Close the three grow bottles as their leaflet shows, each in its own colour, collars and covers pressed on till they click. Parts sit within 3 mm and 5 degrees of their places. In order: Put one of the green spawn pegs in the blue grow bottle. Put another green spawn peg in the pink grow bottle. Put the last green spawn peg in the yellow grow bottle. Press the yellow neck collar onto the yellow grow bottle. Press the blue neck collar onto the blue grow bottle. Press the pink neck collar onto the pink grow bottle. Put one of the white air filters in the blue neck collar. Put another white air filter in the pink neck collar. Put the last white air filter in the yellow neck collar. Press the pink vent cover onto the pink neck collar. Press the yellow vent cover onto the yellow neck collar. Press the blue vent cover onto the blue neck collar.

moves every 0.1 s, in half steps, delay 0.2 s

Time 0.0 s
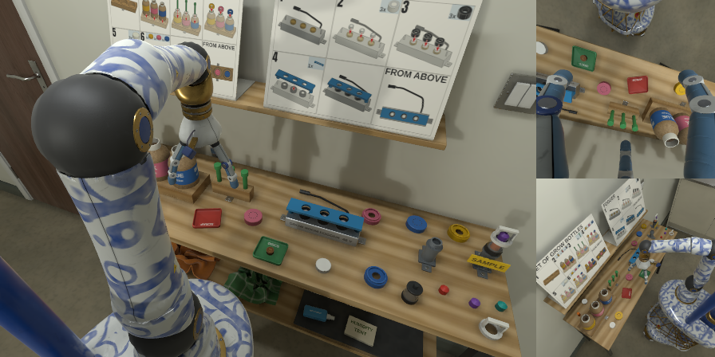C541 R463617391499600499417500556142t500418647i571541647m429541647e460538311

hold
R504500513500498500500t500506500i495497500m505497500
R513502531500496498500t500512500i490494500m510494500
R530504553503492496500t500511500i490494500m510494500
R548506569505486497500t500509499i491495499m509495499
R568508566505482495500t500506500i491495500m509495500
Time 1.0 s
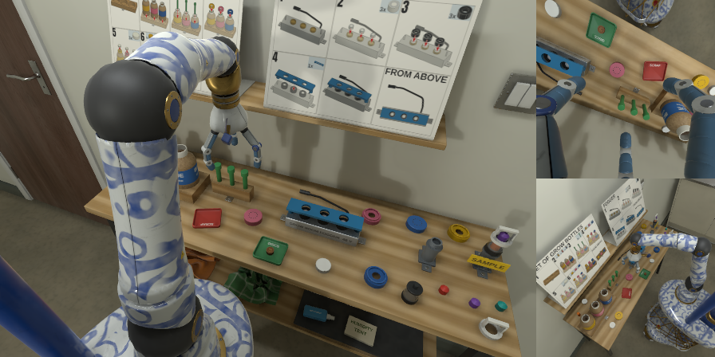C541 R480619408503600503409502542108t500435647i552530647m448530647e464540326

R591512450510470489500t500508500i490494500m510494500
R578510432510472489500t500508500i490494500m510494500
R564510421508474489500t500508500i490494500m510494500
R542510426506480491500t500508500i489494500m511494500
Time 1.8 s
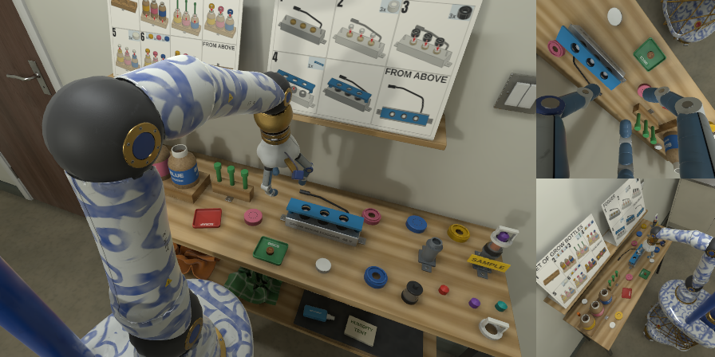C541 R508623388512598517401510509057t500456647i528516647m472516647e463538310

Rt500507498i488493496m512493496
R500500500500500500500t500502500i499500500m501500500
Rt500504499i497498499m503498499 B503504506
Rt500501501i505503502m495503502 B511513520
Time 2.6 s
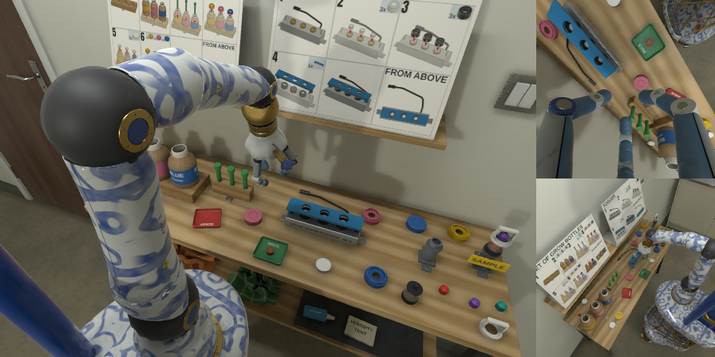C541 R498623400510598518401510501043t500470647i525514647m475514647e460538315

B522530545
B514518528
hold
hold
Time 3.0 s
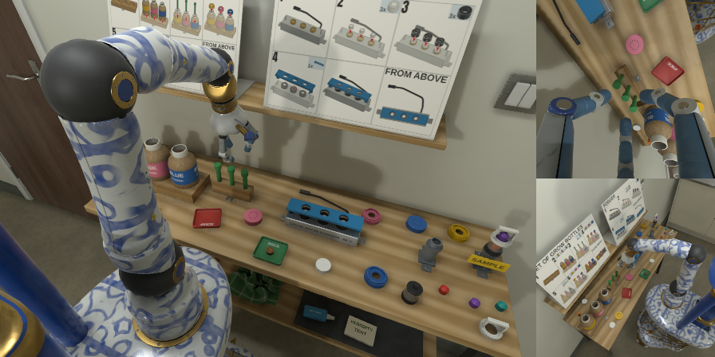C541 R475624422508598519402511486044t500470647i525515647m474515647e450538333

hold
hold
hold
hold
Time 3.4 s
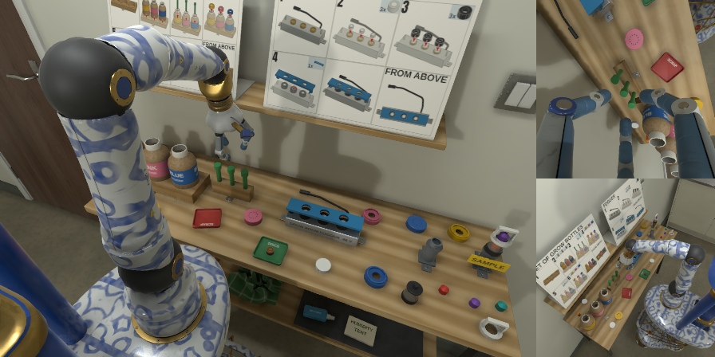C541 R474623423508598519402510485044t500470647i525515647m474515647e448538336

hold
hold
R505516509
R509536520
R513558533
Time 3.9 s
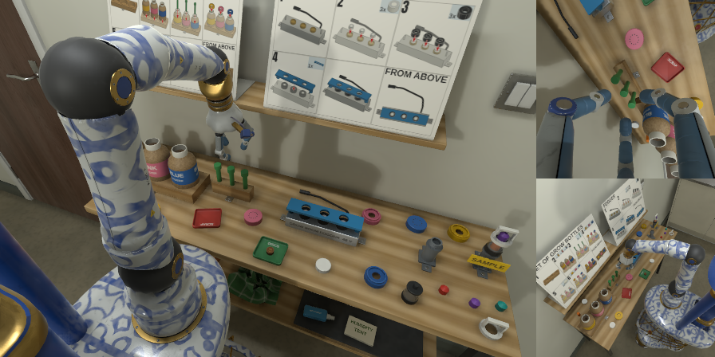C541 R474623423508598519402510486044t500470647i525515647m474515647e448538336

R516572539
R520578542
R520576542
R515560533
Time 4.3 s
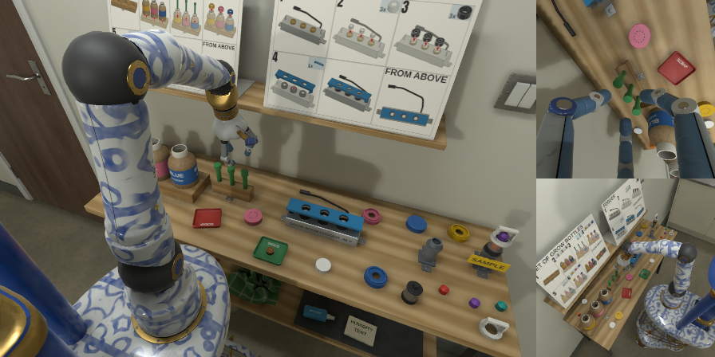C541 R477634428507598519402510486044t500470647i526515647m474515647e450539346

R510542524
R504522513
hold
hold
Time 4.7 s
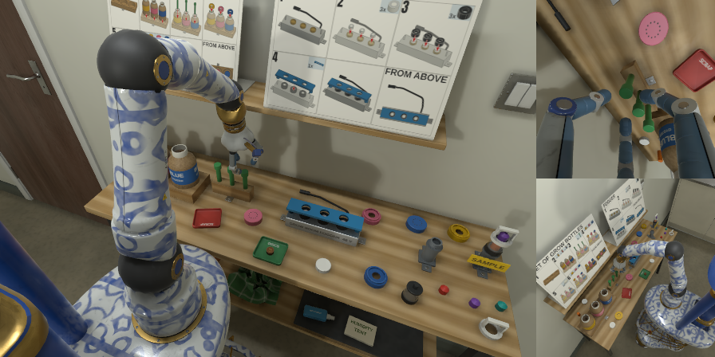C541 R480647435507598519402510486044t500470647i526515647m474515647e453542359

hold
R501518504t500503500i497498500m503498500
R501536506t500504499i495497499m504497499
R501542506t500512496i485491494m515492494
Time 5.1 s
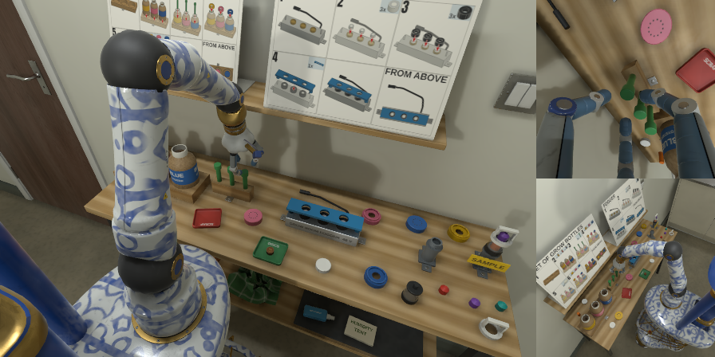C541 R480648436508598519402510486044t500470647i526515647m474515647e454542359

R500534502t500502499i498498499m502499499
R500520500t500507498i491495496m509495497
Rt500496502i507504503m494503503
hold
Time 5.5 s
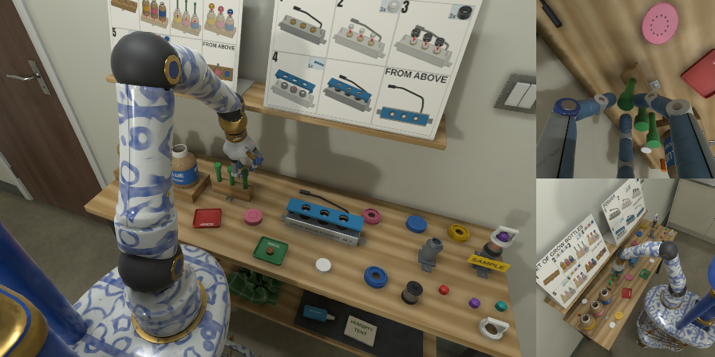C541 R480656437508598519402510486024t500478644i516509644m483510644e455544364

Rt500495502
Rt500501501i499500501m501500501
Rt500504500i496498500m503498500
Rt500505500m504498500
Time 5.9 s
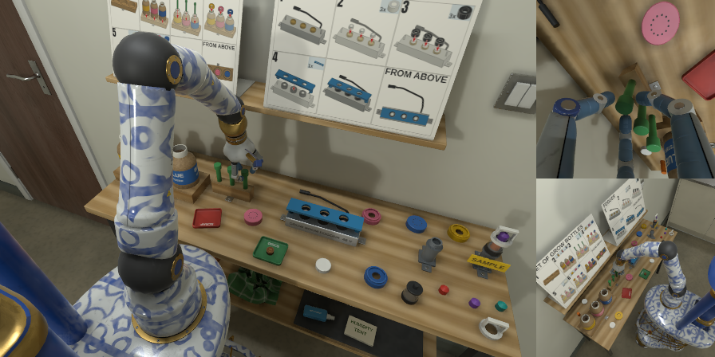C541 R480657437508598519402510486034t500475646i522512646m478512646e455545365

Rt500505500i496497500m504498500
Rt500504500i496497500m504498500
Rt500505500i496497500m504498500
Rt500503500i498499500m502499500
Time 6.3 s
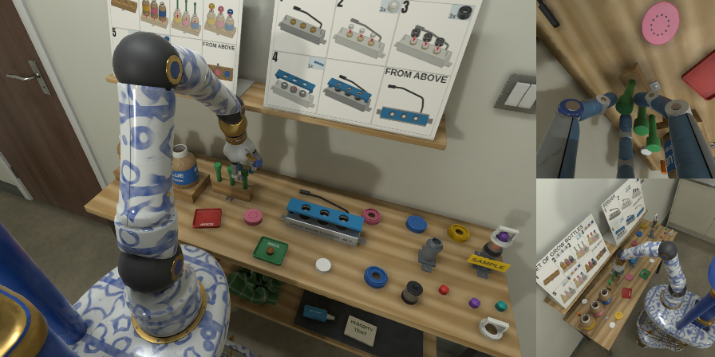C541 R480657437508598519402511486026t500479646i518510647m482511646e455544365

Rt500504498i494497497m506496497
Rt500509495i488493493m512493493
Rt500513493i483490490m517490490
R500496500t500512494i484491491m516491491
R500480500
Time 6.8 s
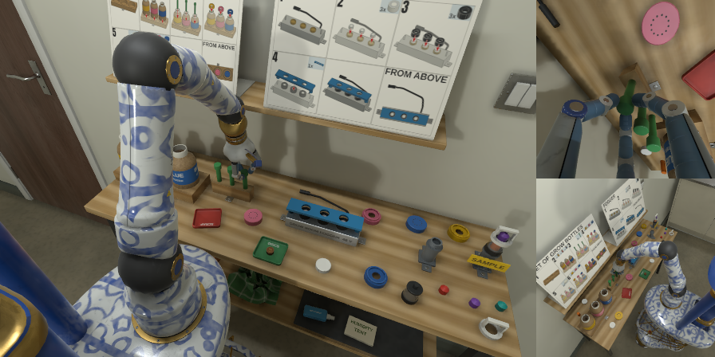C541 R480657437508598519402510486020t500482646i515509646m484509646e455544365

R500460500
R500446500
R498440498
R490438486500500498500
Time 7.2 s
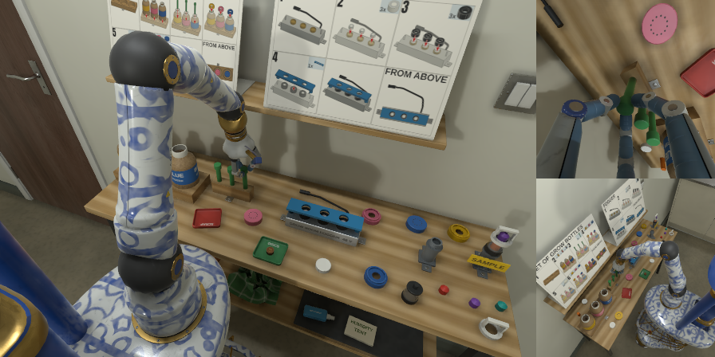C541 R480653437508598519402510486019t500483646i515508646m485509646e454543362

R478434476
R454430470498500498500
R433428475494500497500
R416430492494500497500
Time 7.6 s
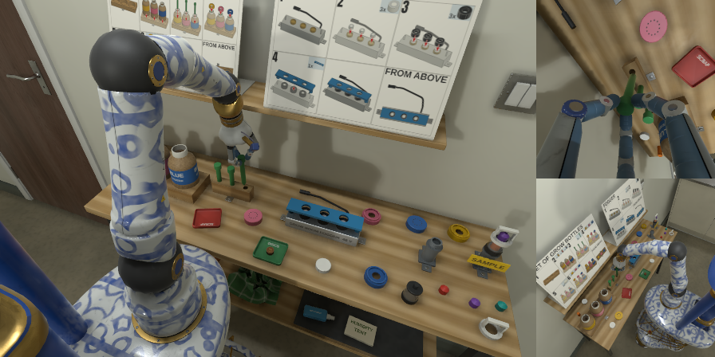C541 R478640435509598520402512486019t500483646i515508646m485509646e452540353

R409434512
R405440525
R405444533
R404452539i484492492m514490492
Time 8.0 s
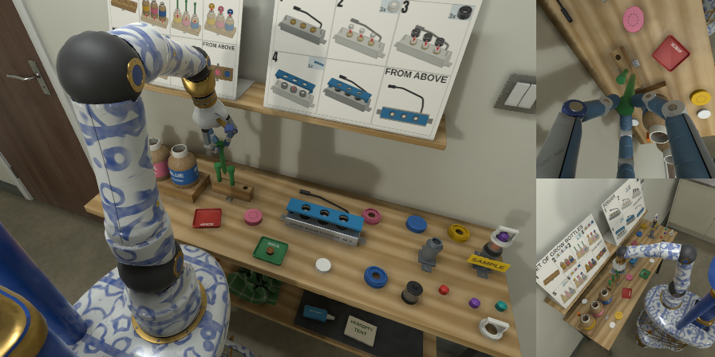C541 R462625432511598518402513486019t500483646i515508646m485510646e448538344

R408460542501500504500
R419470537
R430480533503498505500
R441490529
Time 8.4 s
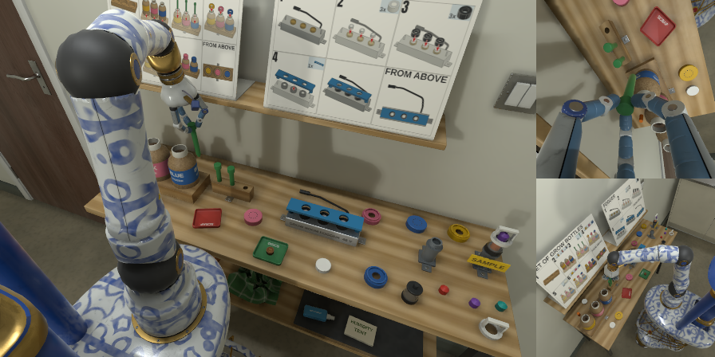C541 R443615440510598517402513486019t500483646i515508646m484509646e445539349

R452494523503500505500
R474496512
hold
R500500500
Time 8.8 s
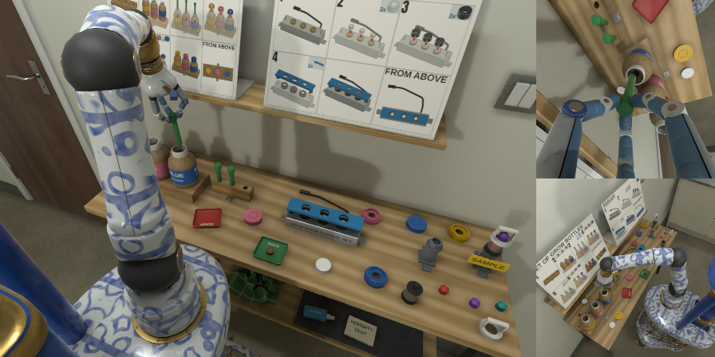C541 R430612446508598519402511485019t500483646i515508646m484509646e443541355

hold
R502504500
R504516501498500502500
R508534503497500504500
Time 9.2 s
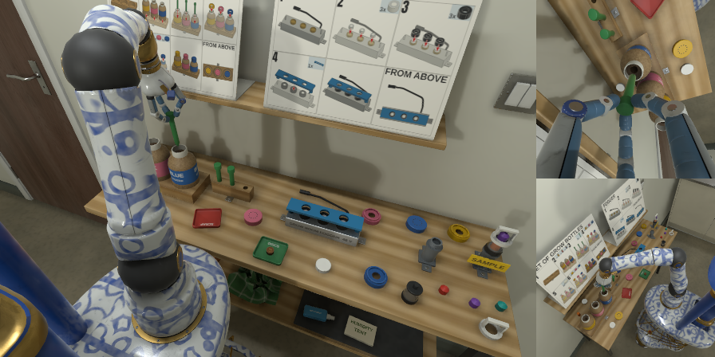C541 R429612447507598520402510486019t500483646i515508646m484509646e443541355

R506552503
R504562501
R500566500
R500566500
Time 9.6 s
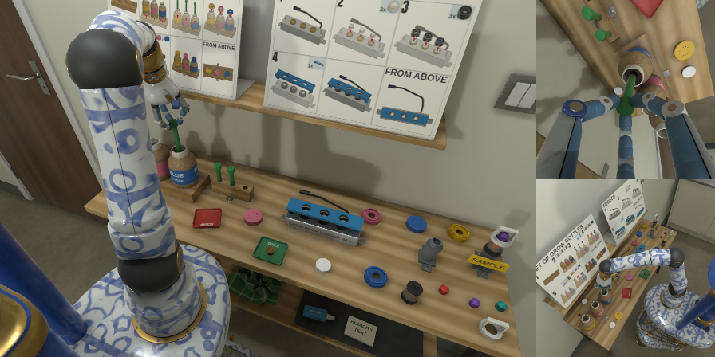C541 R430620447506598518401508486019t500483646i515508646m484509646e443541357

R500556500
R500546498
R500538500
R500532500
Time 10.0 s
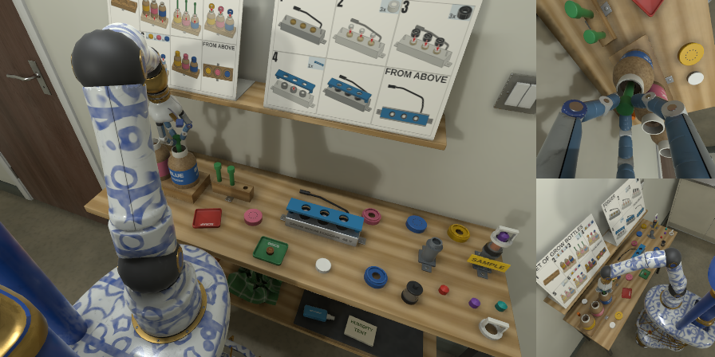C541 R430633447506598518401509486019t500483646i515508646m484509646e443543361

R500518500
hold
hold
R502500500t500508496i488494494m512493494
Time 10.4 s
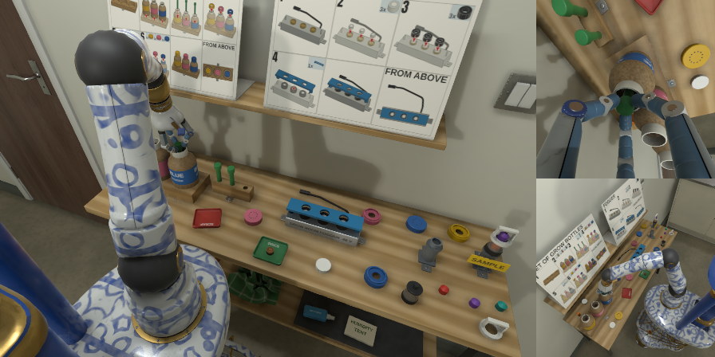C541 R430639447506598518401509486019t500483646i515508646m484509646e443543363

R502502500t500503499i496498498m504498498
Rt500499500i501500500m499500500
Rt500499500i501501500m499501500
Rt500498500i501501500m499501500
R500496500t500498500i502501500m498501500
R500480498t500495500i506503500m495503500
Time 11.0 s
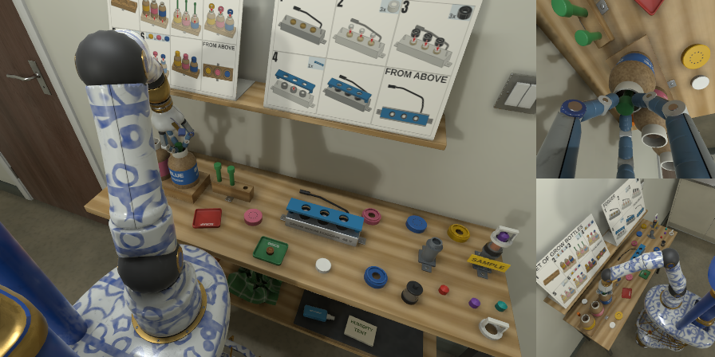C541 R430639447506598518401509486023t500481646i516509647m483510646e443543363

R505464497t500491500i509505500m492504500
R521464493t500492500
R542478491
R565504486500498498500t500498500
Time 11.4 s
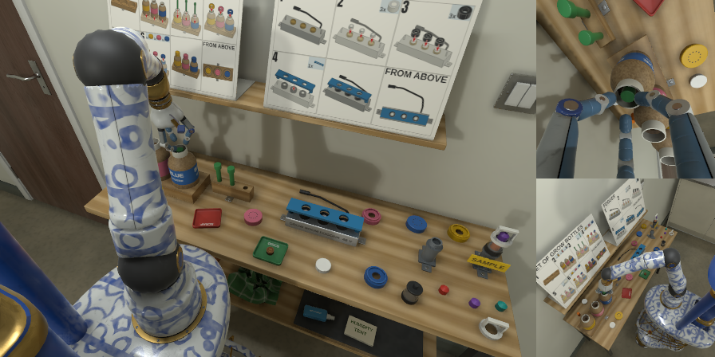C541 R430635447506598518401509486033t500476646i521512647m478513646e443543361

R584526483m499501500
R594540481500500498500
R596546483
R594548485
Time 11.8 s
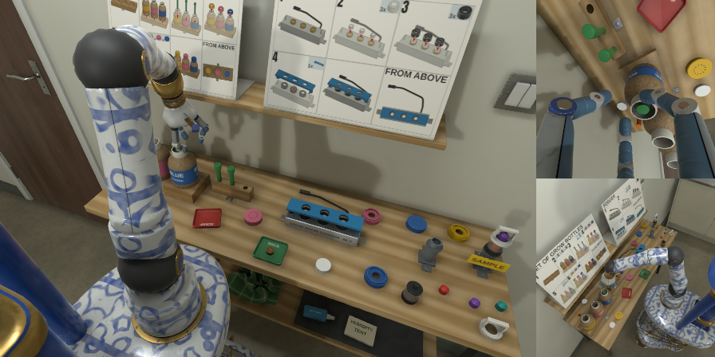C541 R443635444506598519402509485043t500471646i526515647m474515646e446541357

R589544488500500498500
R572536492
R552526494
R527514496
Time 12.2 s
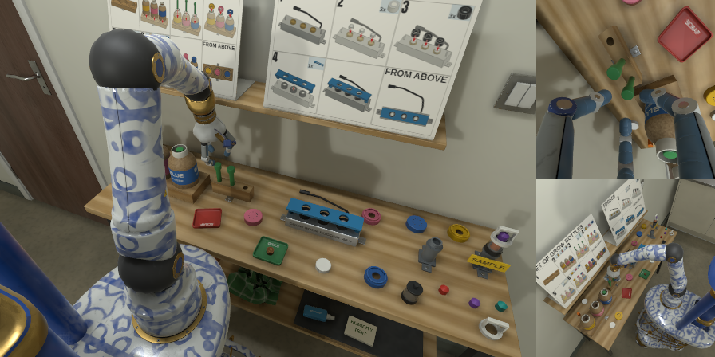C541 R462645441507598519402510485044t500470646i526515647m474515646e451542359

hold
R500498500
hold
hold
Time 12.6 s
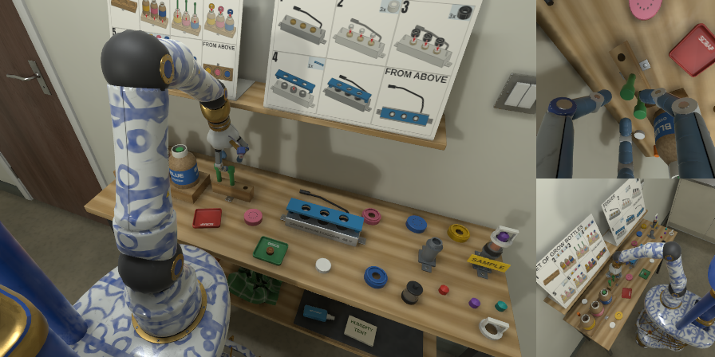C541 R469648440507598519402510485044t500470646i526515647m474515646e453543360

hold
R499518504t500504500i497498500m504498500e493504515
R501538508t500503499i495497499m504498499
R501544508t500501500i498499500m501499500
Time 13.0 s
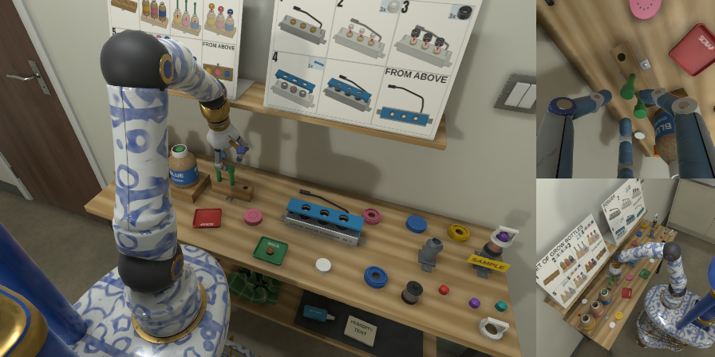C541 R469648440507598519402510485044t500471646i526515647m474515646e453543360

R502536502t500502499i497499499m502499499
R500522498t500507498i492496497m508495497
Rt500500501i499499500m501500500
Rt500503499i494496498m506497498
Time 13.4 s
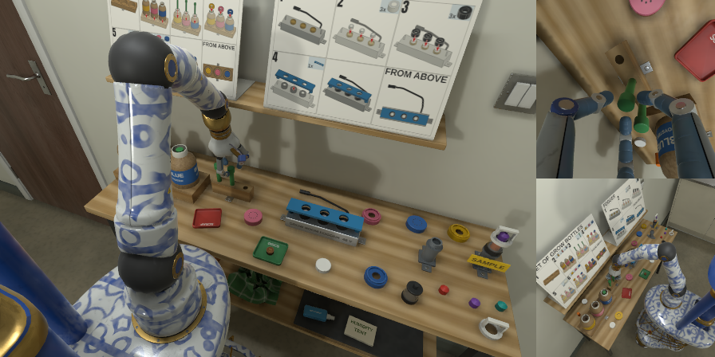C541 R469657441507598519402510485036t500474646i522513646m477513646e453545366

Rt500497502i504502502m497502502
Rt500501501i501500502m499500502
Rt500502501i499500502m500499502
Rt500505500i497498501m503498501
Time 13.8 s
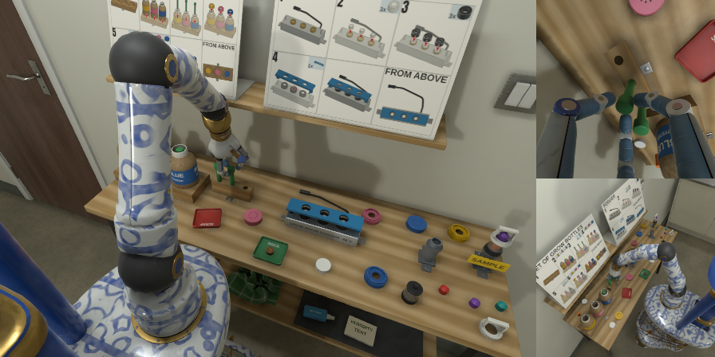C541 R469657441507598519402510485030t500476646i519511645m481511645e453545366

Rt500505500i495497500m504498500
Rt500505500i495497500m505498500
Rt500502500i497498500m505497500
Rt500499500i500500499m505497500
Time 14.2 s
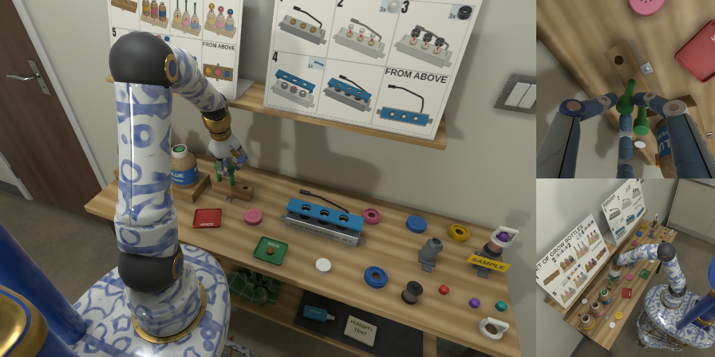C541 R469657441507598519402510485024t500480647i517510647m483510647e453545366

Rt500505498i493495496m506497497
Rt500511496i486492493m510494494
Rt500512495
R500496500
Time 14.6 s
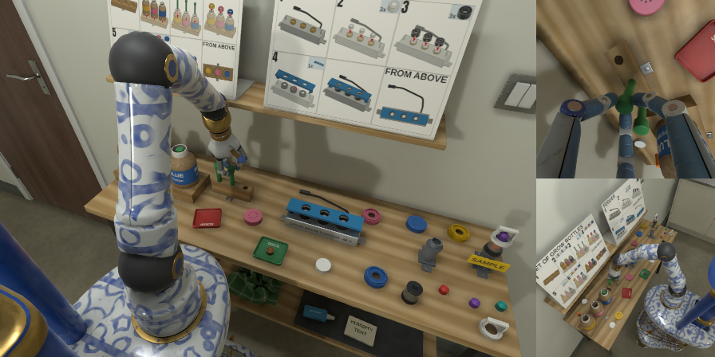C541 R469657441507598519402510485021t500480647i516509647m485509647e453545366

R500478500i488492494m510494494
R500458500i489492494
R500444500m510493494
R498440498t500511495i487491493m511492494
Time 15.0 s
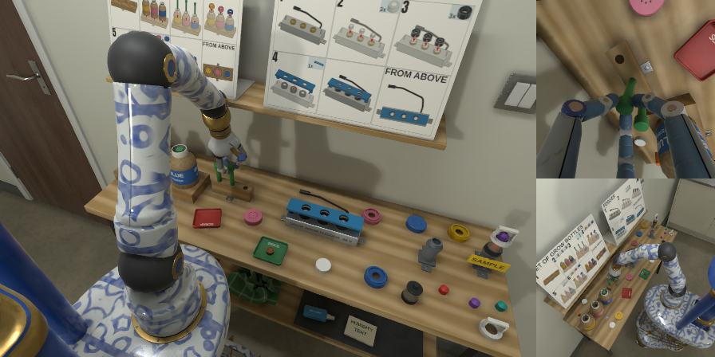C541 R469654441507598519402510485019t500482647i514509647m485509646e453544365

R490436486500500498500t500512494i485490491m513491492
R478432474501500496500t500514493i484489490m514491491
R458424471499500494500
R439418476m514491492
